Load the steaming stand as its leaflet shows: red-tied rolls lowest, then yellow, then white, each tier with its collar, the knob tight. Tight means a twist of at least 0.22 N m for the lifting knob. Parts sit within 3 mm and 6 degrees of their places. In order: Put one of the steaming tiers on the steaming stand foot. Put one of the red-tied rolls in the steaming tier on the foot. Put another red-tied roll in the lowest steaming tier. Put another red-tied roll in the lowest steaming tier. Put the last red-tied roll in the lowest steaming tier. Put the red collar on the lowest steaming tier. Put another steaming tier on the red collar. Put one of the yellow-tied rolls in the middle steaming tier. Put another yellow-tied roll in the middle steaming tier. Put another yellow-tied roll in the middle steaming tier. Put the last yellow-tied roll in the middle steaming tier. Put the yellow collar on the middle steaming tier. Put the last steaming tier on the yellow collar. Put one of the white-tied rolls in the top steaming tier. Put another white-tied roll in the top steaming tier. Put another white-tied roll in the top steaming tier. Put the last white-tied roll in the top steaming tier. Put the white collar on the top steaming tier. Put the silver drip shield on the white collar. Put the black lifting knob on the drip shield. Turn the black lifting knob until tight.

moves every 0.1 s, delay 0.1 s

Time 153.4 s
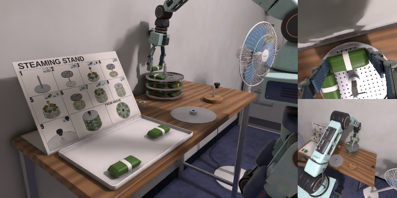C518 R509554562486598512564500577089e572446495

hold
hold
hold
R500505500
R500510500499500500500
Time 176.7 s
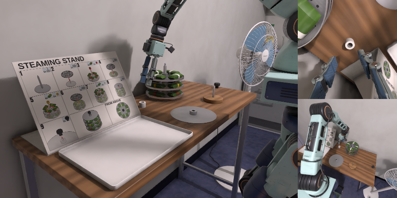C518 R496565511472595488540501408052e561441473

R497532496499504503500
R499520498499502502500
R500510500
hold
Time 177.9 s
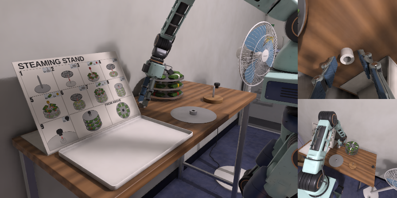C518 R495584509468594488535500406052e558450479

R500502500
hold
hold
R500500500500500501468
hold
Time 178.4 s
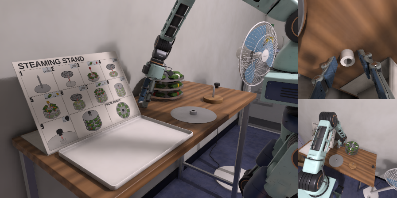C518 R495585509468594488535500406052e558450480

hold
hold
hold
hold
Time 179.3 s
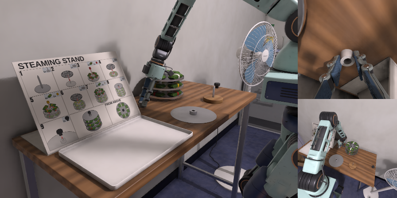C518 R495584509467594488535500406030e558450480

R505464507
R509457513500500499500
R513457519
R516459525
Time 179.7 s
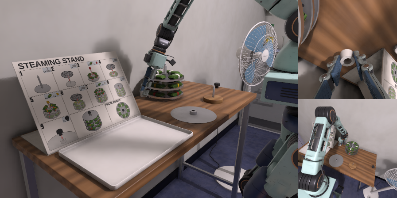C518 R497570512467594489535501406030e563441476

R519461529
R521464531
R522467532
R523470533
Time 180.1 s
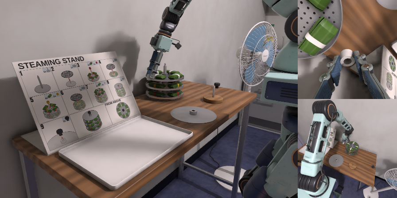C518 R506551526468594489535501406030e572433477

R523472535
R525474537
R525477537
R523483534
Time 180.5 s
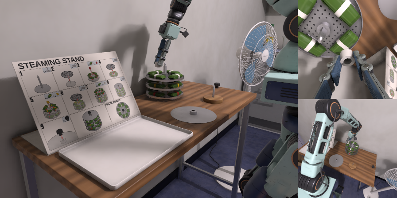C518 R515540539468594489535500406030e577432481

R520490529
R512500517
R504508507
R500507501
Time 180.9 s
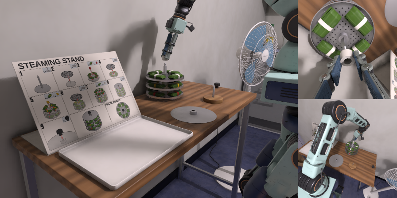C518 R524536552468594488535500406030e580434488

hold
hold
hold
R499505500
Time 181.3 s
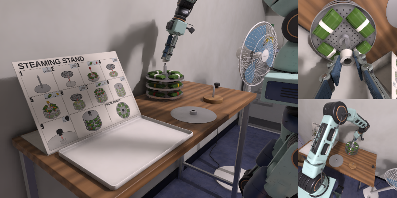C518 R524537552468594489535500406030e580434488

R498509501
R499513501
R500515500
R500520500
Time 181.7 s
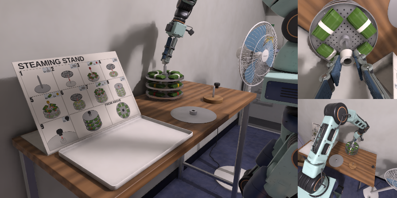C518 R523542552468594488535500406030e578436489

R500524500
R500522500
R500515500
R500509500
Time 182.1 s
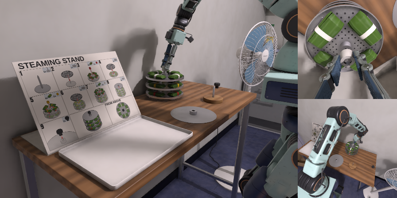C518 R523551552468594488535500406030e577439492

R500505500500500500515
R500502500
hold
hold
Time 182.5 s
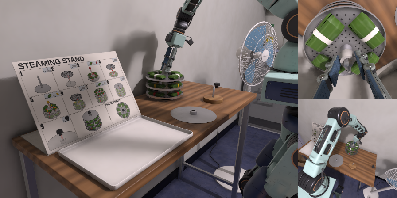C518 R523553552468594488535500406045e576440492

hold
hold
R500494500
R500486500e500494493
R503474499500498500500
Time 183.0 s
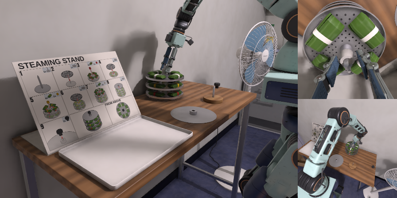C518 R523551552468594488535500406045e576439491

R508466495500494500500
R516468490500492500500
R522476482500490500507
R525489471500488500500
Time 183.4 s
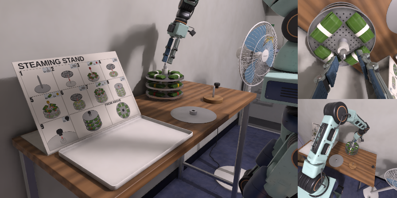C518 R527539550469594487541501409045e580433487

R524502462499486500500
R520512457499486500500
R516519456499487499500
R513525455500488499500
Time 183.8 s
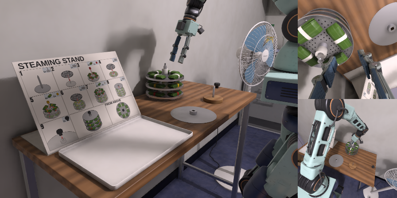C518 R538540532472594481560502420052e588424479

R511527456500489499500
R510529458499489499500
R510530458499489500500
R510532459500489500500
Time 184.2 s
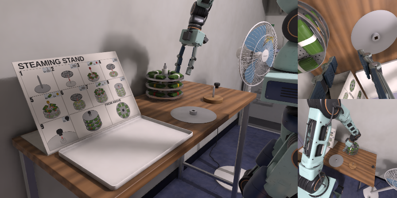C518 R542550516476594477571501430052e588422477

R510532460500489500500
R510534461499489499500
R511535464500489499500
R511532469500489500500
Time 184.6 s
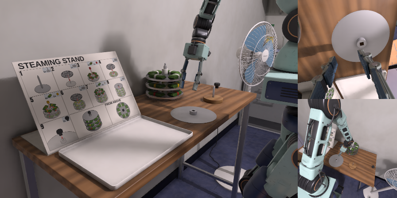C518 R547564498480594473582501443052e586424478

R510529474500489500500
R506522484500491500500
R503514492500494500500
R501506498
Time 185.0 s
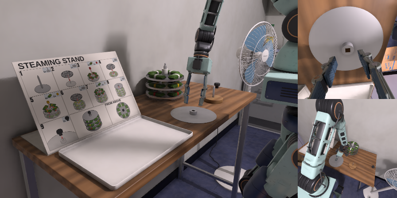C518 R551578487485594470590500457052e581430483

hold
hold
hold
hold
R500505501
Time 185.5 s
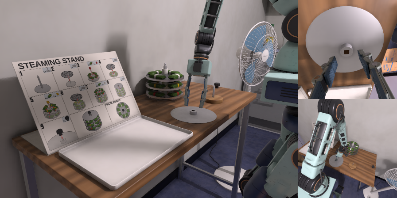C518 R551579487486594470591501458053e581430483

R500510501
R500513501
R500513500
R500510499
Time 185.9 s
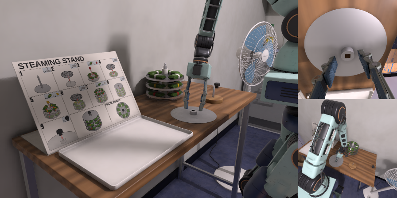C518 R551583487486594470591500458052e579433486

R500506500
hold
hold
hold
R500500500500500500469
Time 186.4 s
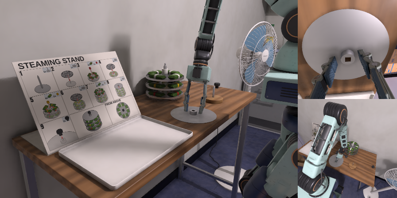C518 R551585487486594470591500458053e578435488

hold
hold
hold
hold
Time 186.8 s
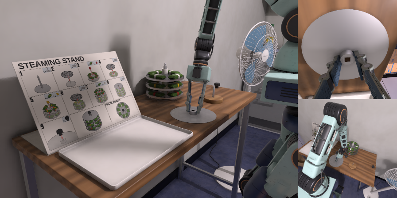C518 R551585487486594470591500458032e578435488

hold
hold
hold
R500493500
R500484500
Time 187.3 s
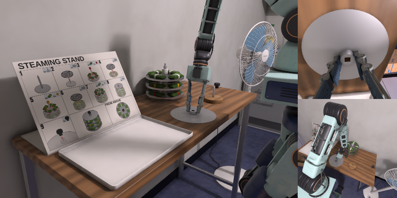C518 R551585487486594470591500458032e578435488

R500472502
R498462504
R496455509
R494452513
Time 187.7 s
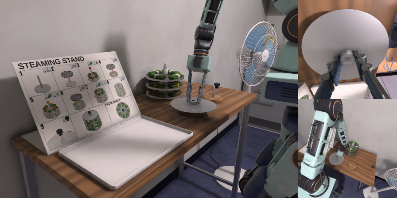C518 R550569489485594470591501458032e584425477

R492453519
R490457525
R487461531499500500500
R485465534
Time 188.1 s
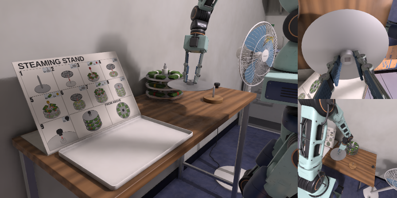C518 R546552497486594470591500458032e590420472

R484470538
R482474541
R481478544
R481482546
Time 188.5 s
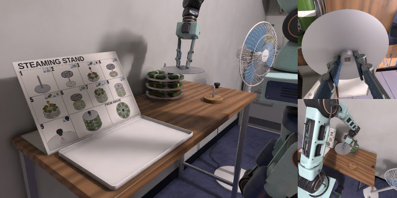C518 R538538517486594469591500458032e587423477

R481487546
R480490546
R479494547
R480497547
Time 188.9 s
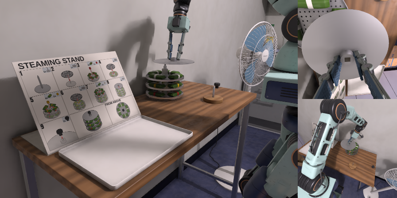C518 R530533534486594469591499458032e582430485

R481502543
R484506536
R490509522
R496510509
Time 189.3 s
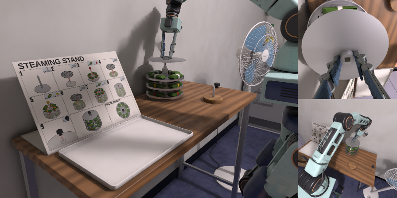C518 R523536552486594469591500458032e576448500

R499506502
hold
R500499500
hold
R500500500
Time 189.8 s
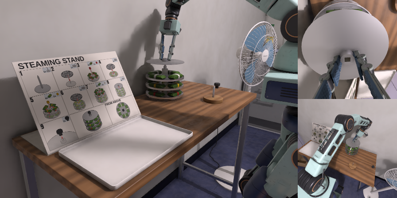C518 R523537553485594469591501458032e576449501

R500504500
R501509500
R501514500
R500516500
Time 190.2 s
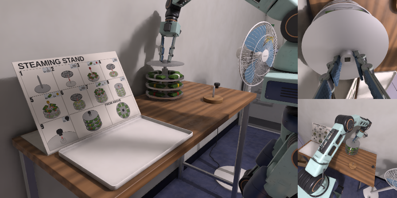C518 R523540553485594469591500458032e575449501

R500515500
R500513500501500500514
R500507500
hold
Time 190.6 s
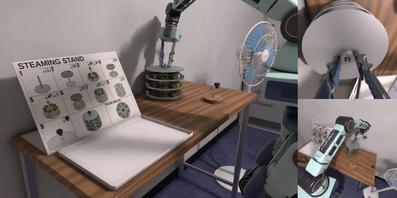C518 R523547552485594470591501458036e574451502

R500500500
hold
hold
R500493500
R502485501
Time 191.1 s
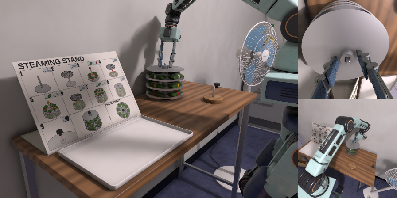C518 R523546552485594470591501458046e575451501

R508480504
R517482508500500500506
R531490516
R542501521
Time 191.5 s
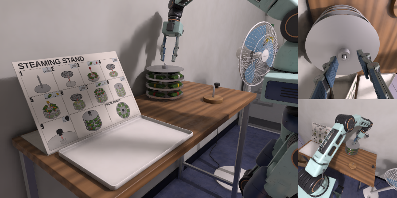C518 R530539556485594471591501458052e579447502

R548509524501497499500
R548513524503494498500
R547516523506491497500
R548519524508488497500
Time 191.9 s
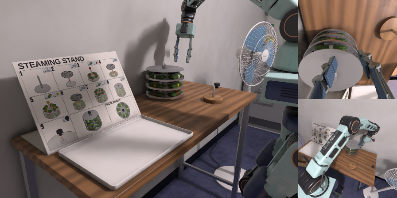C518 R551544567490596474594501466052e585447507

R547520524508486497500e507501504
R548521524509486497500
R546522523510486498500
R546522524510485498500
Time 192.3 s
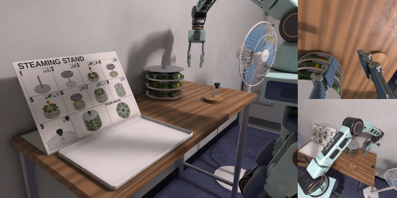C518 R572553577497599486599501486052e590447509

R545522524509486499500
R545524523509487499500
R544525522508489500500
R543525522506492500500
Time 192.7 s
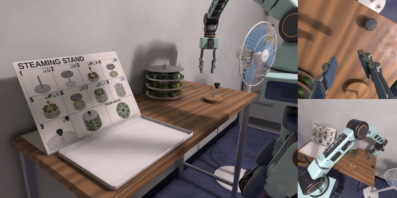C518 R591564588499600498600501506052e598449514

R540525521
R536524518502499500500
R525521512
R513515507
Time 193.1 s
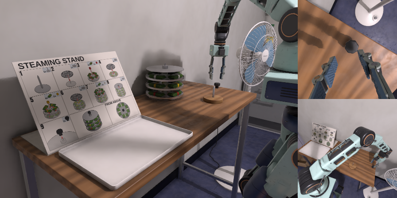C518 R606574595499600500600501510052e605456521

R503508503
hold
hold
hold
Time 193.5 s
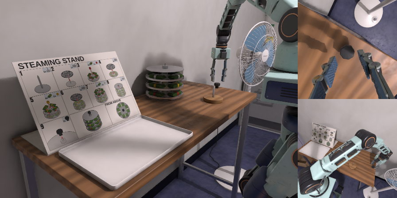C518 R607576596499600501600501510052e606458522

R500506503
R501513506
R501519504
R500519501
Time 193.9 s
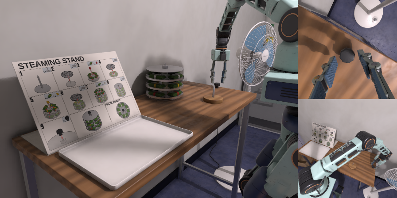C518 R608581597500600501600500509052e606462524

R499514500500500500500
R499508500
hold
R500501500
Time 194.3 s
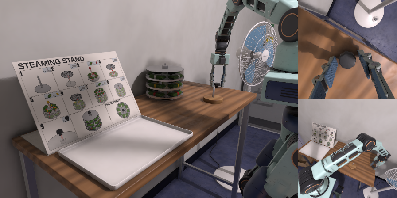C518 R607585597500600501600500509052e606465525

R500500500500500500478
hold
hold
hold
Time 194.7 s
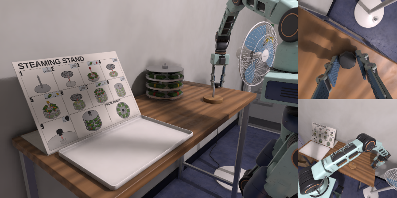C518 R607585597500600501600500509034e606465525

hold
hold
R500500500500500500493
R500500500500500500504
hold
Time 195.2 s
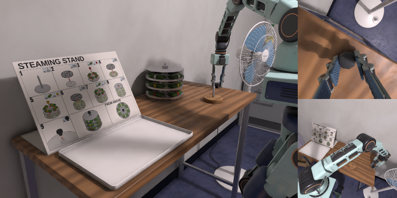C518 R607585597500600501600500509034e606465525

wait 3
R500494500500499500500
R499488499500498500500
R495481498500492500500
R490477495500486500500
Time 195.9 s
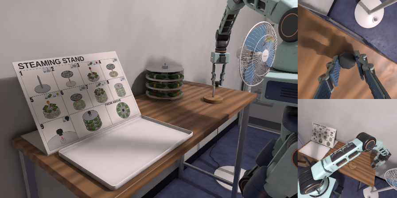C518 R606580597499600501599501515034e606461523

R485475492500484499500
R479475488500483499500
R473475486499481500500
R470476484499481500500
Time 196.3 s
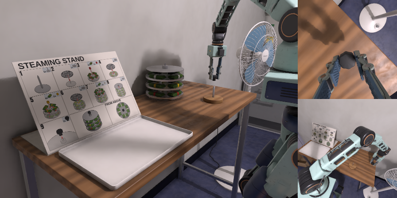C518 R599571593500600501593500537034e604454519

R469477483499482500500
R466478481499482500500
R464478481500481500500
R463479481500481500500
